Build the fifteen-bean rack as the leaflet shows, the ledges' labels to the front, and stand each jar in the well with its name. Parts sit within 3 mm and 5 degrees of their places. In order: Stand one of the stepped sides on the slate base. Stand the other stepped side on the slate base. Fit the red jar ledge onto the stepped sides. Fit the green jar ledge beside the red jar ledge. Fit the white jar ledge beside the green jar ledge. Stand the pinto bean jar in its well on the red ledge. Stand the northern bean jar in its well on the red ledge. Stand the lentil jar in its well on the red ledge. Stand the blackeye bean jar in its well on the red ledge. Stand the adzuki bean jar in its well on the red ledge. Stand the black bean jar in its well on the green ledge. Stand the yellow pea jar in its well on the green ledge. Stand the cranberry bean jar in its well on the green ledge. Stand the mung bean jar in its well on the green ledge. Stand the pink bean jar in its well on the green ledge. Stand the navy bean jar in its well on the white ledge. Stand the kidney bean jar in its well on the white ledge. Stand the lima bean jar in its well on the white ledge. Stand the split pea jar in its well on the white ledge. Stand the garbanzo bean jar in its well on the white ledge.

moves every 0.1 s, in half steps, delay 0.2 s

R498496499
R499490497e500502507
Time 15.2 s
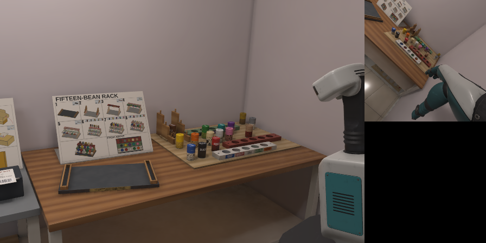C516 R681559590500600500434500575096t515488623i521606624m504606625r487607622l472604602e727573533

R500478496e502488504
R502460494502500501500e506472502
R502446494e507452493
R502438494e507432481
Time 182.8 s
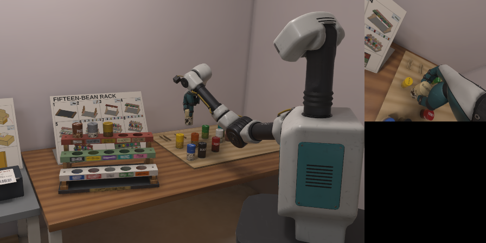C516 R507599637501600501470499595032t515522624i524568625m506568626r490542556l478542551e558598565

R418482425500474500500
R418482425500472500500
R417482422500472500500
R417482422500472500500
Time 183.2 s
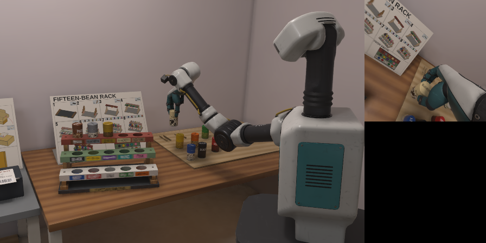C516 R490596622500600500452500588032t515522624i524568625m506568626r490542556l478542551e546598557

R416482424500472500500
R418482425499472502500
R416482424499474502500
R419482423500474500500
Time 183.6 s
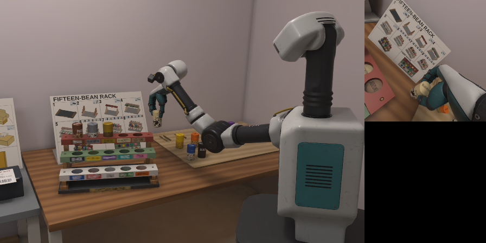C516 R473594607500600500436500576032t515522624i524568625m506568626r490542556l478542551e534596548

R419482423500472500500
R418484425500472500500
R426490431499476502500
R435500438499480502500
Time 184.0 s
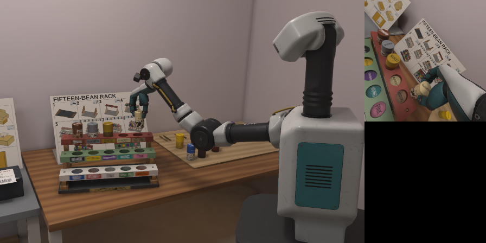C516 R455591591501600500422501563032t515522624i524568625m506568626r490542556l478542551e524590537

R454510455499484502500
R476516473502490501500
R494516490
hold
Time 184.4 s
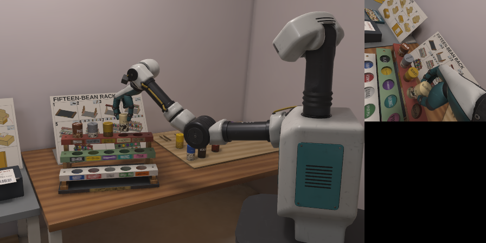C516 R445593582501600500415501553032t515522624i524568625m506568626r490542556l478542551e520588532

hold
hold
R502496496
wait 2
R501496498
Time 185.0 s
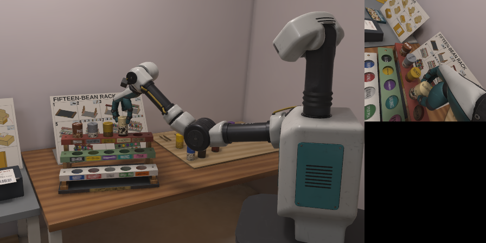C516 R445595582500600500415500553032t515522624i524568625m506568626r490542556l478542551e520589531

hold
hold
Rt500517496i499491498r500501499
hold
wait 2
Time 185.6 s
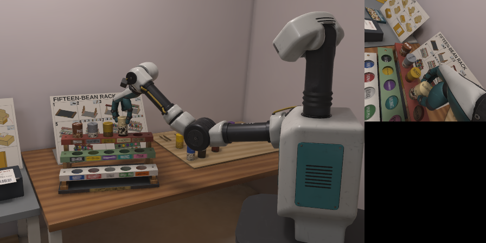C516 R445595582500600500415500553031t514522624i524568625m506568626r490542556l478542551e520589532

R504500497
R504502497
R504502497
R504502497499500502500
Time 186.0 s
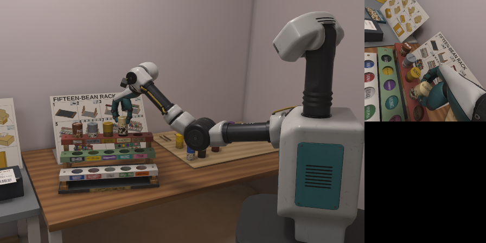C516 R445595582500600500415500553031t514522624i524568625m506568626r490543556l478542551e520589532

R504504497
R502506496
R502504496
R502506496
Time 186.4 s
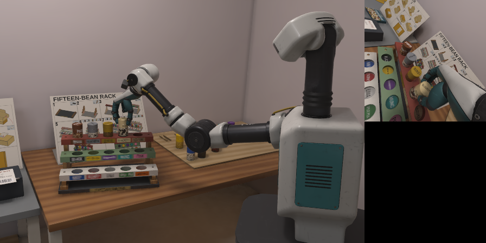C516 R445597583500600499415500553031t514522624i524568625m506568626r490543556l478542551e521591532

R502506496
R502506496
R502504496
R502504496
